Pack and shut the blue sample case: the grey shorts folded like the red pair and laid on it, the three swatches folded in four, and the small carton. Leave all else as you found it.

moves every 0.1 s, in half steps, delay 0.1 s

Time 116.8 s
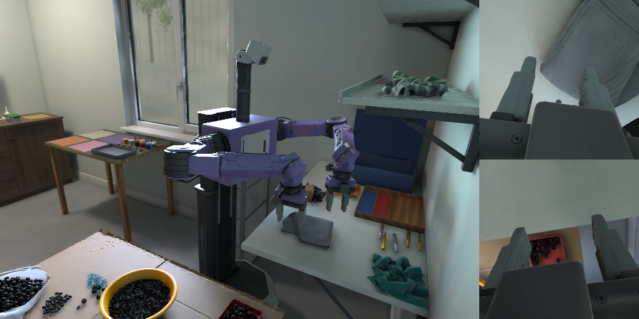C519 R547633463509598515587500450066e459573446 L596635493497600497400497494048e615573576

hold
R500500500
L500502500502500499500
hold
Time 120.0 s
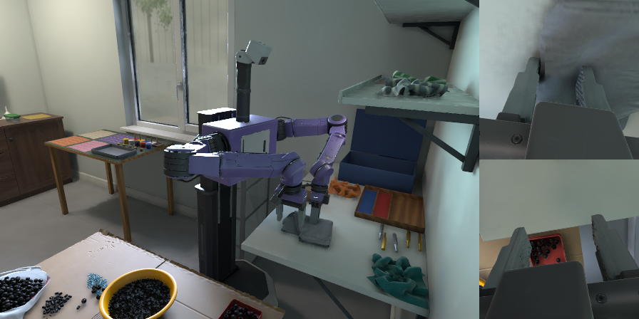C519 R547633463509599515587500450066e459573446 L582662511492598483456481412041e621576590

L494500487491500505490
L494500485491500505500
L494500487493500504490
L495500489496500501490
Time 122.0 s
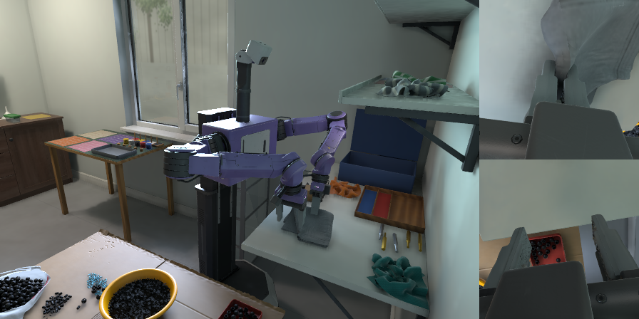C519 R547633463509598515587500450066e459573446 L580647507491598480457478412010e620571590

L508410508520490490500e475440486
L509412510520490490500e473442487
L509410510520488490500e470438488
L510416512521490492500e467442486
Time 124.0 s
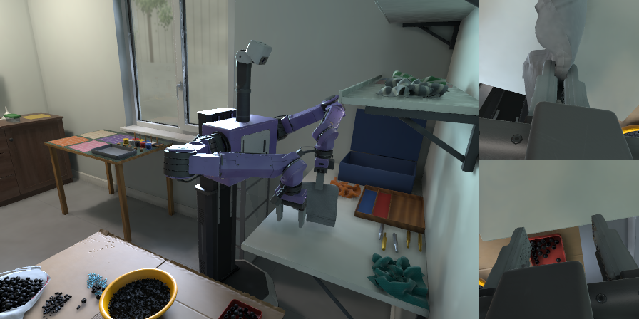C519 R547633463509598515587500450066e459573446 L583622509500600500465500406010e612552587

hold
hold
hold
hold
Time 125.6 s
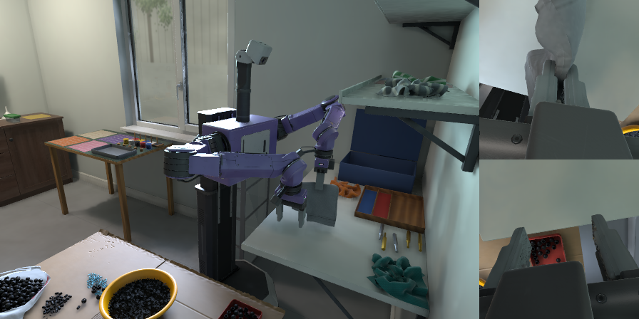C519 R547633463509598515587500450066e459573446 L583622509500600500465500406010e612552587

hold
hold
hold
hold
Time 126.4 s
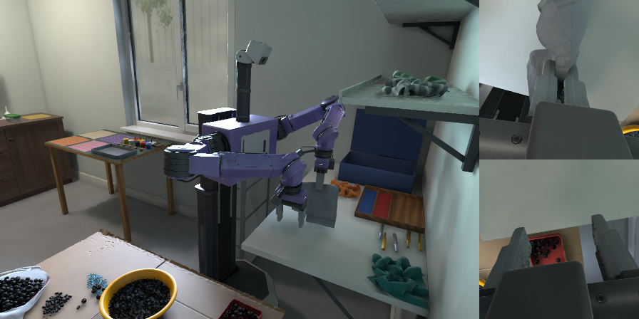C519 R547633463509598515587500450066e459573446 L583622509500600500465500406010e612552587

hold
hold
hold
hold
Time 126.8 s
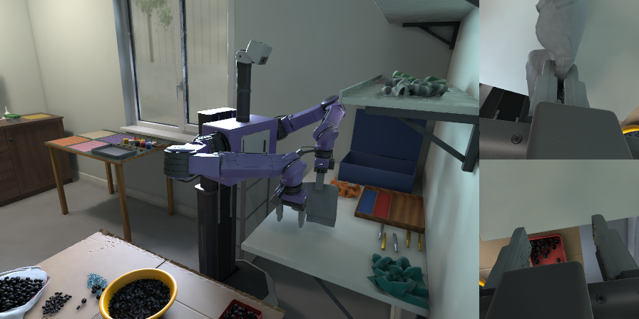C519 R547633463509598515587500450066e459573446 L583622509500600500465500406010e612552587

hold
hold
hold
hold
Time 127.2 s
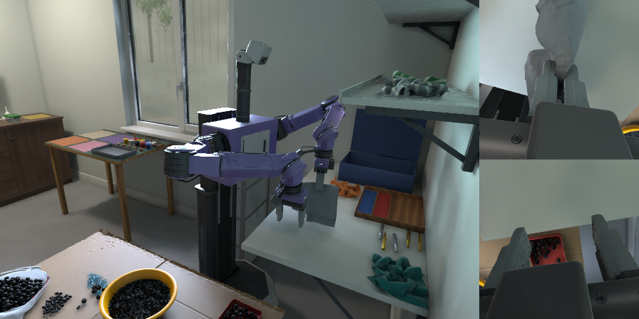C519 R547633463509598515587500450066e459573446 L583622509500600500465500406010e612552587

hold
hold
hold
hold
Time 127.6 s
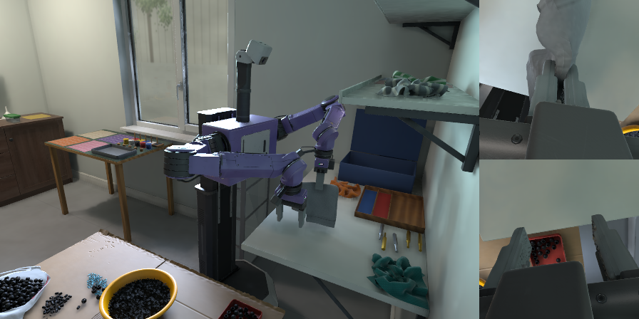C519 R547633463509598515587500450066e459573446 L583622509500600500465500406010e612552587

hold
hold
hold
hold
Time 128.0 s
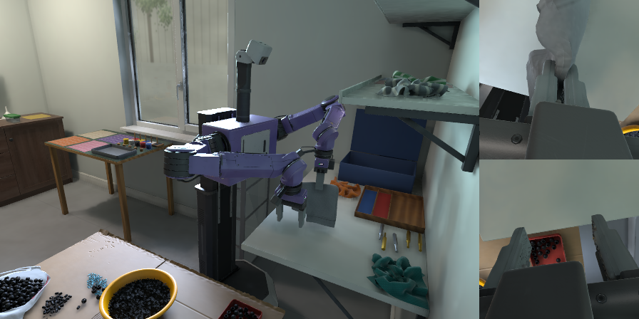C519 R547633463509598515587500450066e459573446 L583622509500600500465500406010e612552587

hold
hold
hold
R513500496500514500500 L520486526499492498500
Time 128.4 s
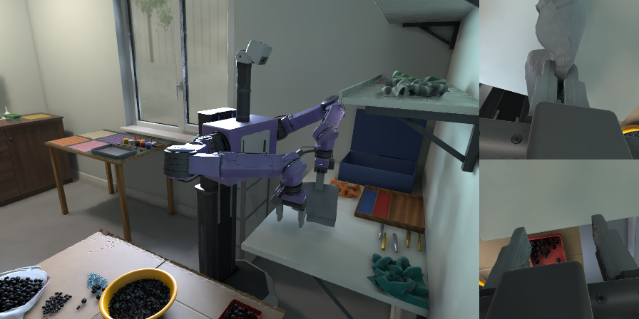C519 R547633463509598515587500450066e459573446 L583622509500600500465500406010e612552587

R527498493500526500500 L539474550498484499500
R537498490500536500500 L554462568497478497500e514486589
R539496491501536502503 L558462573497476497500e511492592
R539498489501536502500 L558462573496476495500e507496592
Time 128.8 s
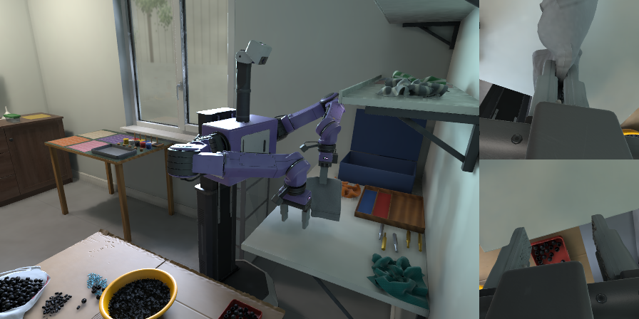C519 R551633462511598514578500437067e461572445 L589617517502600498474498403010e613550596

R538498487500536500500 L557462569498476494500e502496591
R538498487498536501500 L555460570499476496500e500500589
R539496489498536501500e532494502 L555460572499476496500e497506588
R538496487498536501500 L556462574497476497500
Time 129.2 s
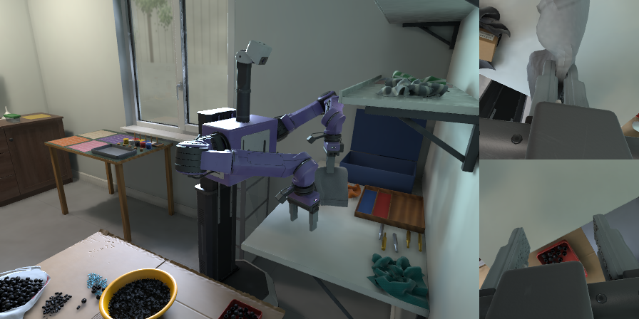C519 R558632459513599511562501422069e467570446 L599611530505600496488497401010e614550612

R537498490500536500500 L557462571496476495500
R536498488500536500500 L555462572496476495500
R536498488500536500500 L557462569496476495500
R538498487500536500500 L561470572494474493500e488538578
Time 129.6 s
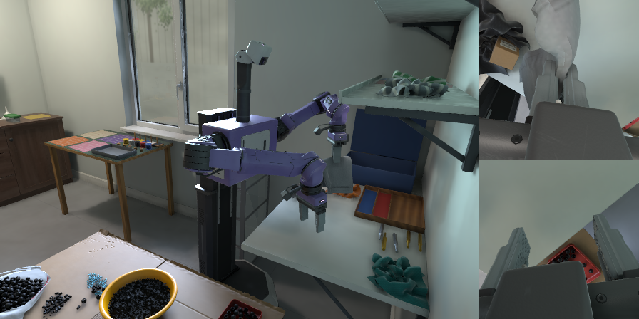C519 R565632458514599508543501410069e473568446 L609604543508600494503494400010e612552628

R539498489500536500503 L570478572490472492500e491556579
R538498487498536501500 L574486573487472491500
R536496488498536501500 L577486574487470489500
R536498488498536501500 L575486575487470489500
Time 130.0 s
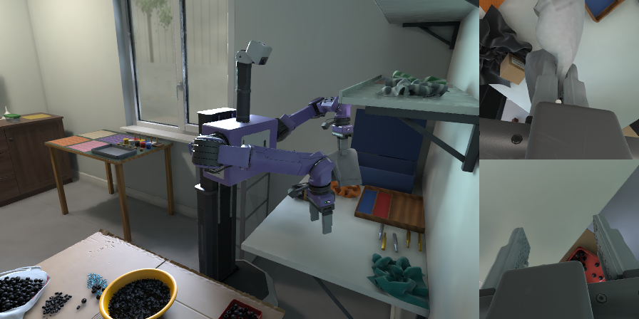C519 R572632455515599504522501403069e479566447 L620600555513599489518487403009e610561642

R536498488500536500500 L574486573487470489500
R536498488500536500500e538494510 L574486573485470490500
R536498488500536500500e536496511 L576486572485470490500
R537498490500536500500e539496512 L577486574485470490500
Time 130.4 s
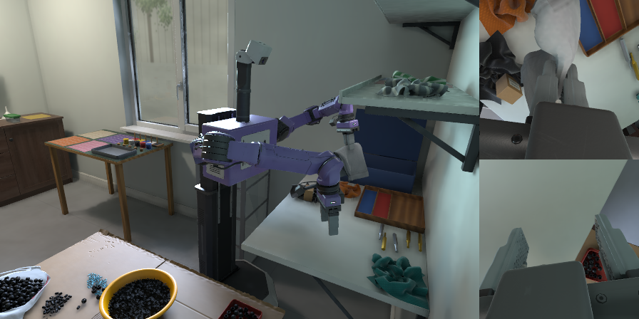C519 R578631453515599500500500400072e486564450 L633598568522596483535476409009e607574653

R536498488500536500500e540492516 L577486574487470489500
R536496488500536500503e542492517 L575486575487470489500e476560527
R536496488500536500500e543494519 L575486575486470487500e471550523
R536496488498536501500e543496519 L575486577487470489500
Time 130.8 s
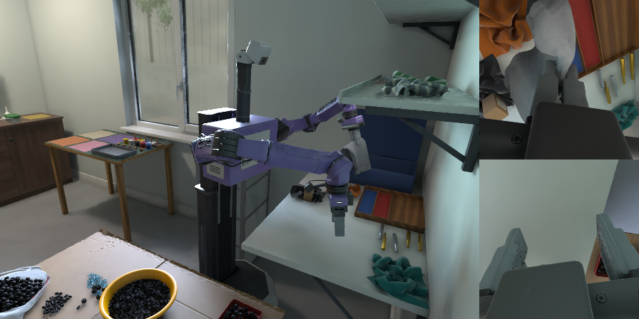C519 R585631451514599497478501403075e493563452 L646596581531593479548466419009e603587659

R536498488498536501500 L577486576485470490500
R536498488498536501500 L581488575485474492500
R534498488500534500500 L583494575485480492500
R523498492500524500500 L585498574488484493500
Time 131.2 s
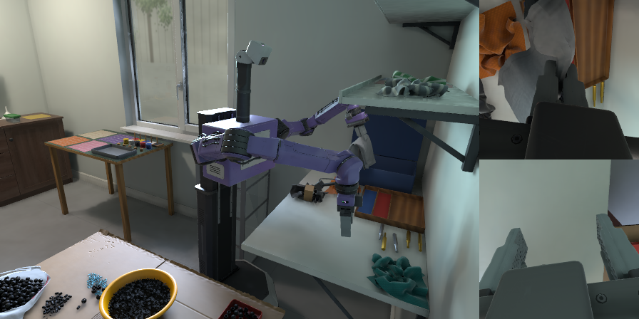C519 R591630449513599494457500410075e501562456 L660594595539589476559456432009e599594662

R512498497500512500500 L585500574486484494500
R502500499 L587498574486484494500
L584498572486484494500
L586498572488484493500
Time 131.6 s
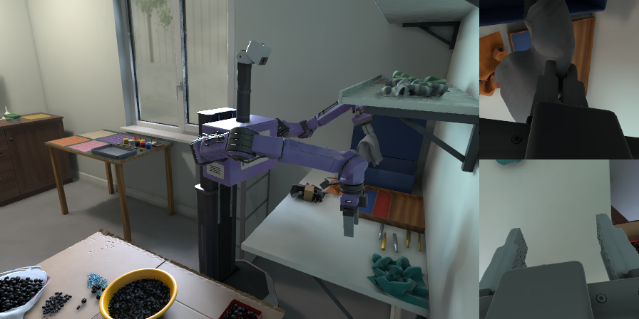C519 R594630449512599493449500414075e504562458 L675594608544585473563449442009e597598663

L586498572488484493500
L587498574486484494500
L584498570486484495500
L567502556e508470498
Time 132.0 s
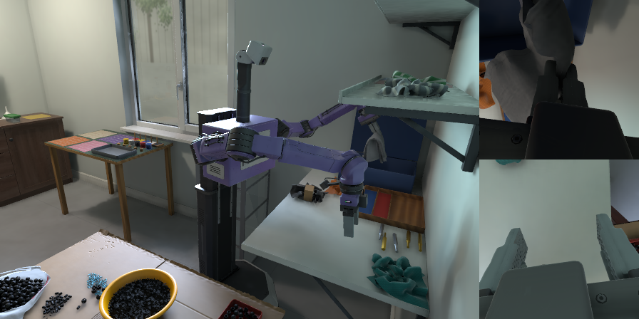C519 R594630449512599493450500414075e504562458 L690594621550582470567442453008e598597662

L552506538
L538510525502498499500
L534510520
L534512518502500501500
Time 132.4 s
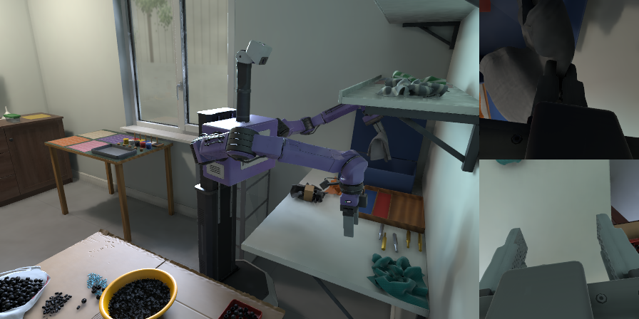C519 R594630449512599493450500414075e504562458 L699596629551581470568441456007e600592662

L532512518502500501500
L522508513
hold
hold
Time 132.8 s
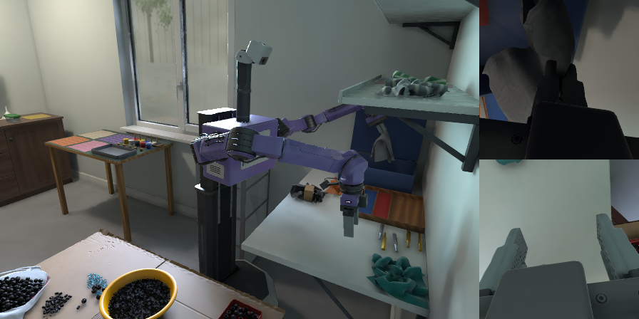C519 R594630449512599493450500414075e504562458 L705598632550582471569443455007e602588660

hold
hold
hold
hold
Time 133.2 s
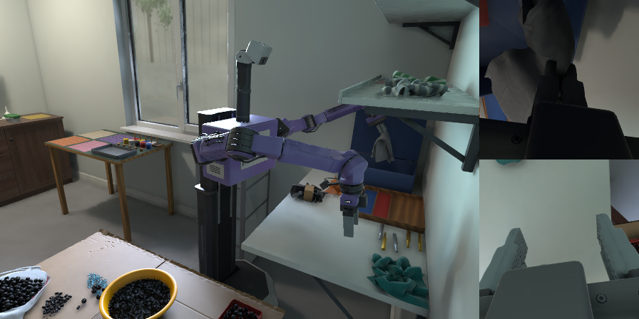C519 R594630449512599493450500414075e504562458 L705598632550582471568442455007e602588660

hold
hold
hold
hold
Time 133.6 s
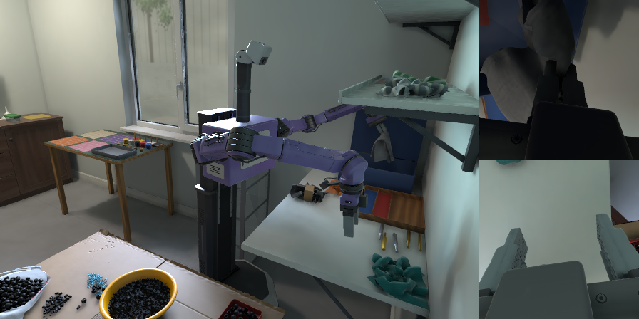C519 R594630449512599493450500414075e504562458 L705598632550582471568442455007e602588660

hold
hold
hold
hold
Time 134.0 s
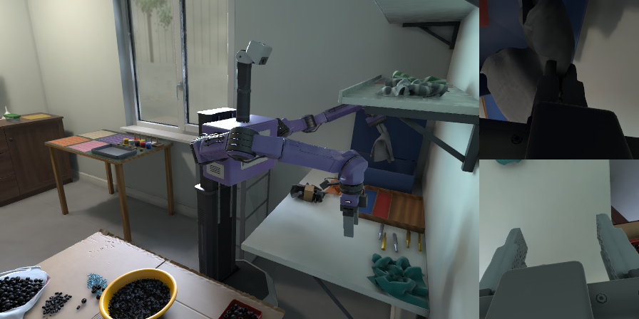C519 R594630449512599493450500414075e504562458 L705598632550582471568442455007e602588660

hold
hold
hold
hold
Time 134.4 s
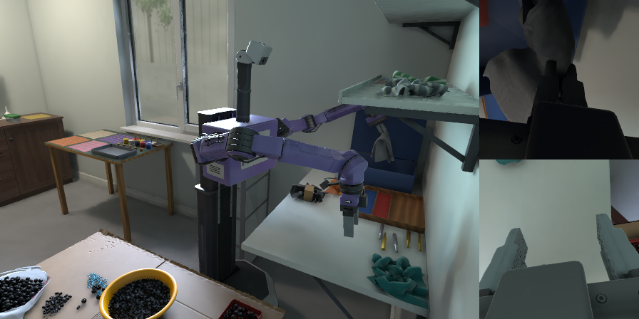C519 R594630449512599493450500414075e504562458 L705598632550582471568442455007e602588660

hold
hold
hold
hold
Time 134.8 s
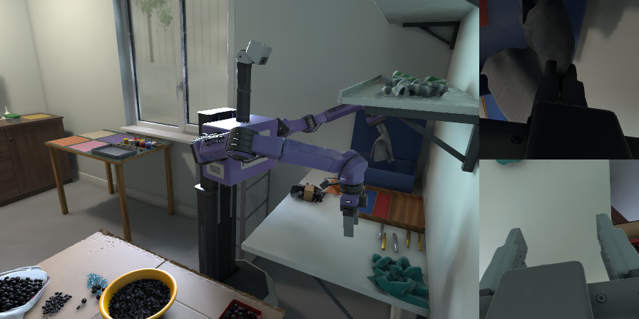C519 R594630449512599493450500414075e504562458 L705598632550582471568442455007e602588660

hold
hold
L527516484
L554534469499500502500
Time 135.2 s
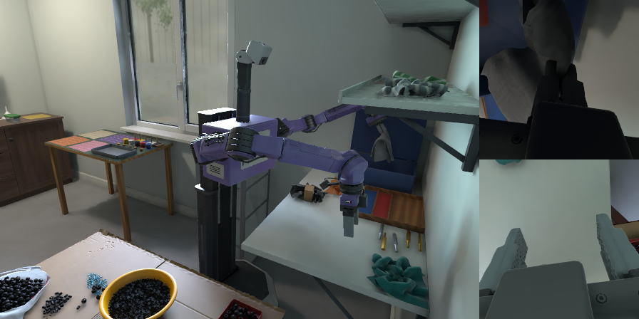C519 R594630449512599493450500414075e504562458 L705598632550582471568442455007e602588660

L575550456
L579552455500498500500
L566552461
L552552469
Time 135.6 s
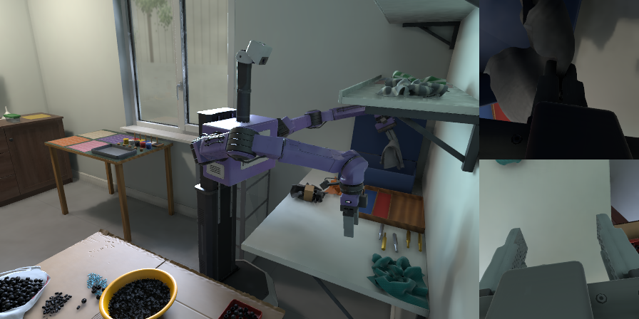C519 R594630449512599493450500414075e504562458 L717606624549582471569443456007e608579653

L543554476
L538554479
L518554491501500502500
L495550504503500503500
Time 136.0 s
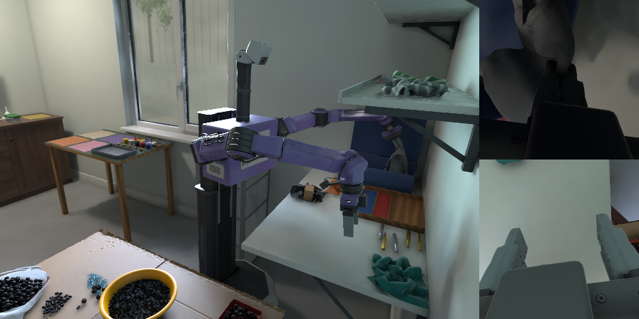C519 R594630449512599493450500414075e504561458 L725616620549582472569443456007e613576644

L477546515504500505500
L470542519504500507500
L466540520505500509500
L462538521508500512500
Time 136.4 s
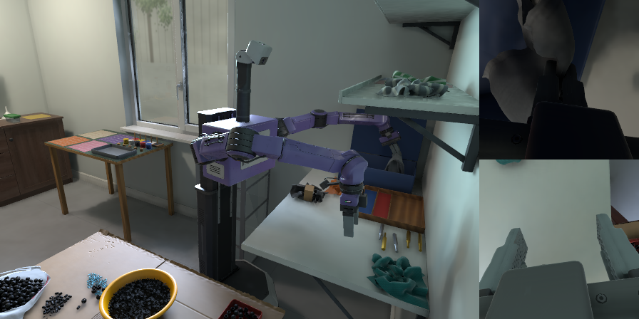C519 R594630449512599493450500414075e504562458 L721624622546585473571447455007e613578646

L460534521508500514500
L459534524508500514500
L454528527508500514500
L450524530508500514500
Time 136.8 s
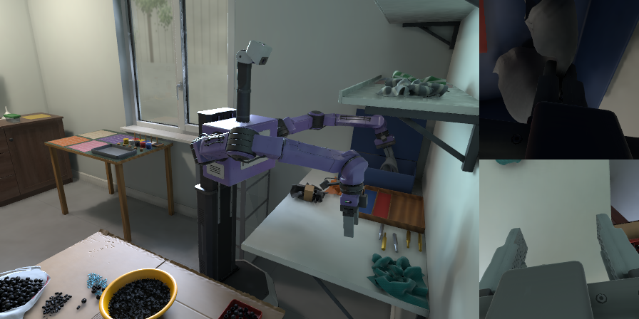C519 R594630449512599493450500414075e504562458 L715630626540589477575454452007e610581650

L446520531509500516500
L446518531509500516500
L445516532511500516500
L443514532510500514500
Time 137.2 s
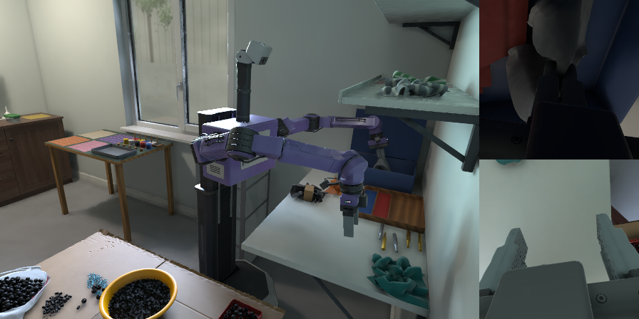C519 R594630449512599493450500414075e504562458 L705634631531593482579464450007e606585656

L441514535509500516500
L441514535509500516500
L443518534509500516500
L445522532508500514500
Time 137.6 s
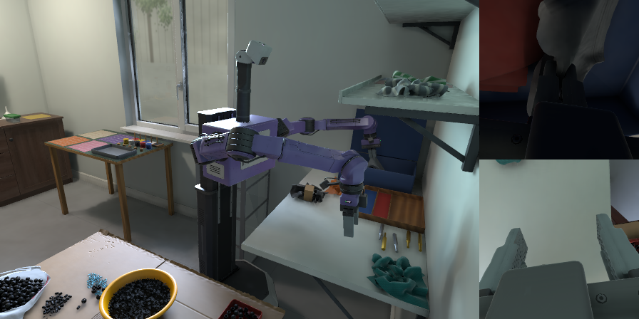C519 R594630449512599493450500414075e504562458 L695637638523597487582474448007e601591660

L445524532508500512500
L445526532508500512500
L448528531508500512500
L454532527506500513500
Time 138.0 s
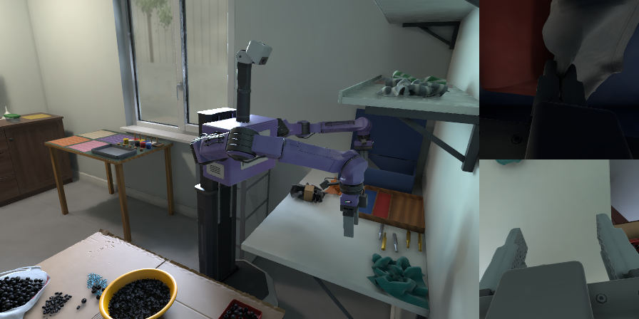C519 R594630449512599493450500414075e504562458 L685642643515598492583483448007e596597664

L457532524505500511500
L459532524505500511500
L462530521507500511500
L468526519507500509500
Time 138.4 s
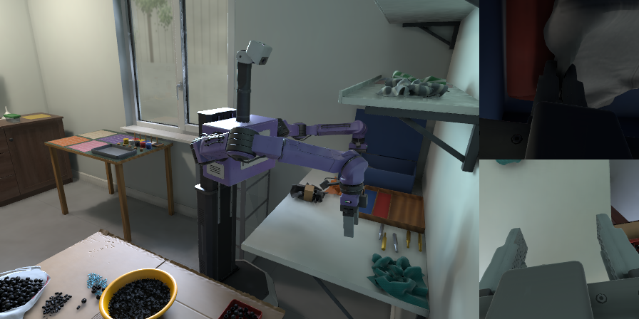C519 R594630449512599493450500414075e504562458 L677647648509599495584490447007e591601667

L471522516505500509500
L473518516505500509500
L482512509
L491506505
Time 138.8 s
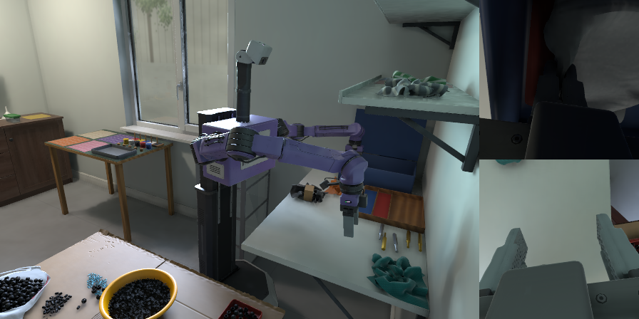C519 R594630449512599493450500414075e504562458 L672651650504600498585496447007e589602668

L496502501
hold
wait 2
L500500500500500500505
hold
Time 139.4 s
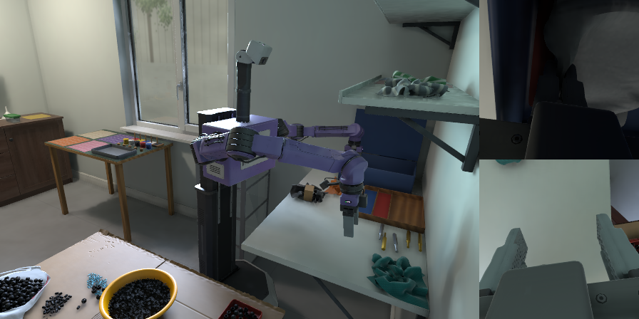C519 R594630449512599493450500414075e504562458 L672652651503600498585497447007e588603668

L502500499500500500505
hold
L501498498500500500509
hold
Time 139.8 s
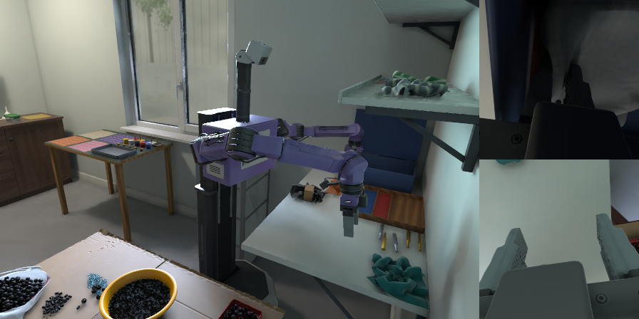C519 R594630449512599493450500414075e504562458 L672652651503600498585497447027e588602668

L501496498
L500484500
L500466500
L500454500
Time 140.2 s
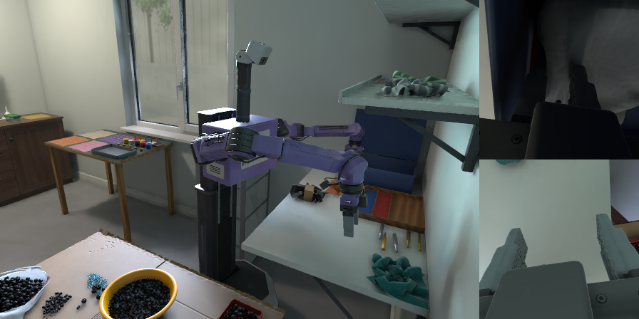C519 R594630449512599493450500414075e504562458 L672650651503600498585497447027e589602668

L501446498500500500516
L502434483
L501418466500500500514
L502406454
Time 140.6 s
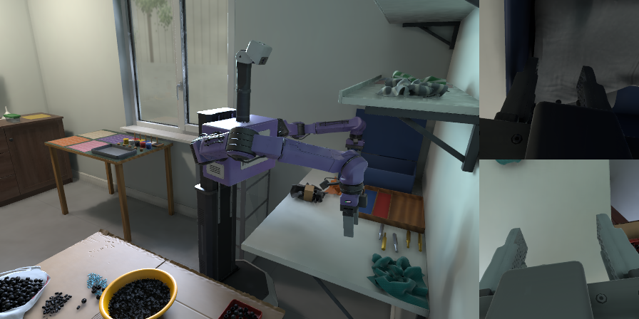C519 R594630449512599493450500414075e504562458 L672640649503600498585496447056e590600668

L502404448500502500519
L502420433499508504500
L502440418498516507518
L502454410496522509500
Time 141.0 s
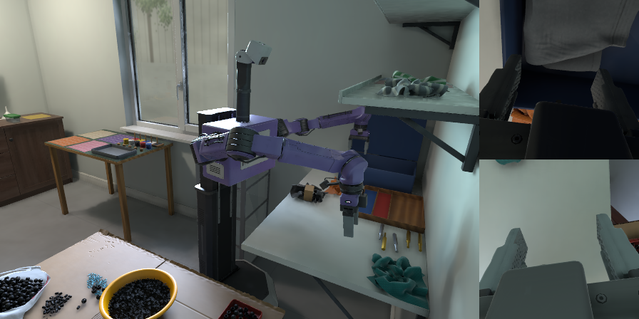C519 R594630449512599493450500414075e504562458 L673624639502600498583497445090e594594666

L501460413496522509500
L499472438498514507500
hold
hold
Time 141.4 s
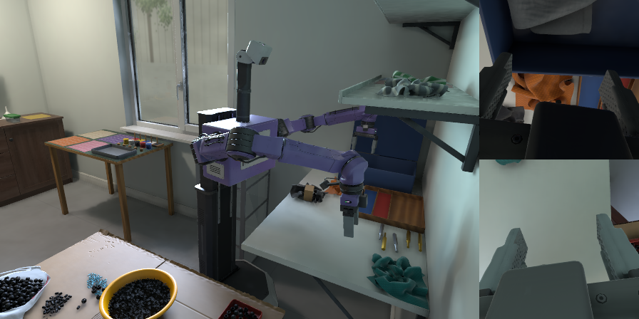C519 R594630449512599493450500414075e504562458 L673618625497600497577500436094e601588660

hold
hold
hold
L479498493500514500500
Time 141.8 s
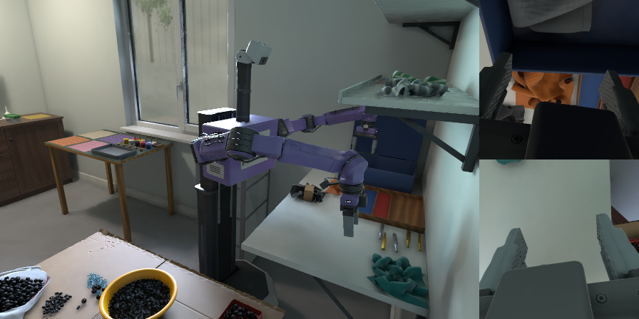C519 R594630449512599493450500414075e504562458 L673618625497600496577500436094e602587660

L459498486501526498500
L443498481501536498500
L440498479501538498500
L440500479501538498500
